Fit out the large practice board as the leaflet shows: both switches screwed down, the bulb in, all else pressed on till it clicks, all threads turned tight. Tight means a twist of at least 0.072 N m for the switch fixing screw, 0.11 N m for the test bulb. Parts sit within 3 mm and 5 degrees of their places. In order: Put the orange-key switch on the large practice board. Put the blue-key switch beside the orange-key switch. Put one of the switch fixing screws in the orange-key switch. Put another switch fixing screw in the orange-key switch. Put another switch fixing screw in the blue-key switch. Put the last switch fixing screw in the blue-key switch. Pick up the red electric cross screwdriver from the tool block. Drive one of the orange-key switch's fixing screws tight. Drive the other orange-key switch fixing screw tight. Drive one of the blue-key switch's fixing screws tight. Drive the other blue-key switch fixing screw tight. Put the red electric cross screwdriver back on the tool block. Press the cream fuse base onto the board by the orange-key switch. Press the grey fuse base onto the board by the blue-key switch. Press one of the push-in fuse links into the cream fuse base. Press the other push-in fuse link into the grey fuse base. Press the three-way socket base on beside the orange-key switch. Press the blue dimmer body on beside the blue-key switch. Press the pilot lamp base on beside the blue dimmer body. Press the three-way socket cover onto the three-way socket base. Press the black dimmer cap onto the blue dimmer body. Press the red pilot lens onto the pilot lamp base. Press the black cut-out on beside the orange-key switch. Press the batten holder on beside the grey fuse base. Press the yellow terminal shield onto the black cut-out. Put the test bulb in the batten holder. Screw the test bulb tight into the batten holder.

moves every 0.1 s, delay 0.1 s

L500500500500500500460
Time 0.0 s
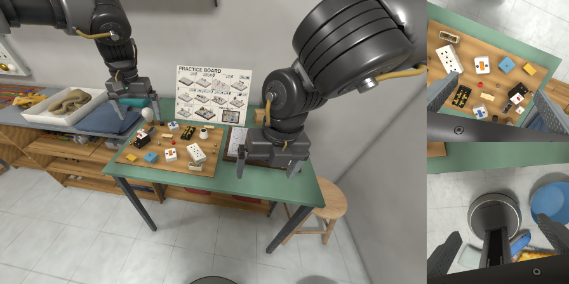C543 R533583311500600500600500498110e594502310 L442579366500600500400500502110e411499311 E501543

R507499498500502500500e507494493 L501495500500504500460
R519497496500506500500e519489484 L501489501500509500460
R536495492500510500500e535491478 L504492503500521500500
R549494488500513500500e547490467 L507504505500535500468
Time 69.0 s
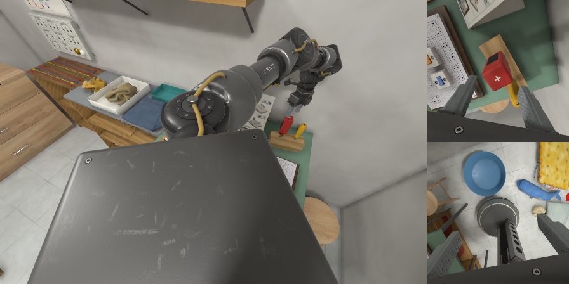C552 R583573146499600500450500413110e549503095 L603643408500600500590500544060e556554372 E580552

L499505500500543500500e500505499
L500503500500532499500e499503501
L500502500500521499500
L499501500500510500500
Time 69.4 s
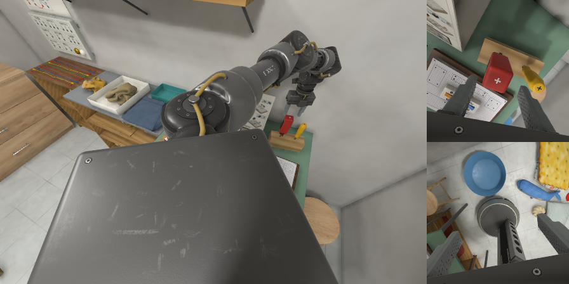C552 R583572146500600500450500413110e549503095 L603645408500600500599500485060e556555372 E580552

hold
L500500500
hold
L500502500
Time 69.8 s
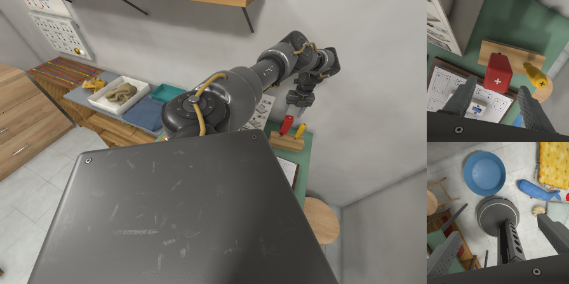C552 R583573146499600500450500413110e549503095 L603645408500600500597500477060e556555372 E580552

L500509501501502500500
L500519501
L499527501501502500500
L500532501
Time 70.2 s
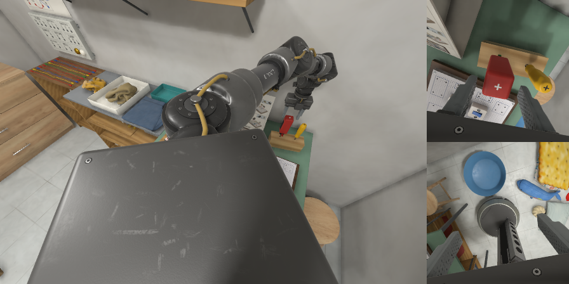C552 R583572146500600500450500413110e549503095 L603651409500600501597500475060e557558371 E580552

L501532500
L500530500
L500522500
L500516499
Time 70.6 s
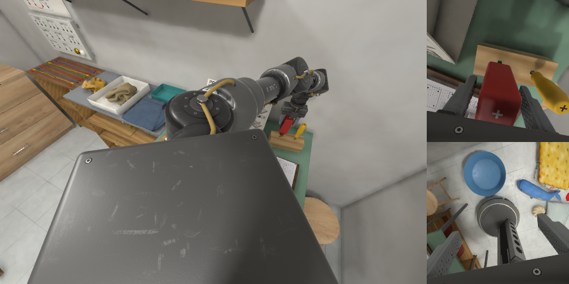C552 R583572146499600500450500413110e549503095 L602664408500600501596500474060e559569366 E580552

L500507500
hold
hold
L500500500500500500460
L500500500500500500460
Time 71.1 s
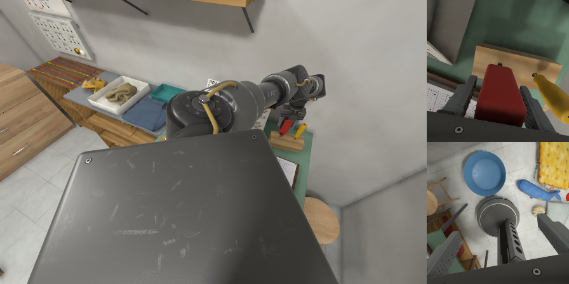C552 R583572146499600500450500413110e549503095 L603666408500600501597500474060e560573364 E580552

L500500500500500500460
L500500500500500500460
L500500500500500500460
L500500500500500500490
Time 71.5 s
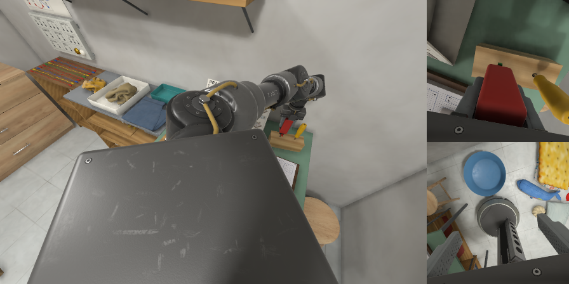C552 R583572146499600500450500413110e549503095 L603666409500600501597500474042e560574364 E580552

L500500500500500500490
L500500500500500500490
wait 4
L500488500
L500476500
L500463500
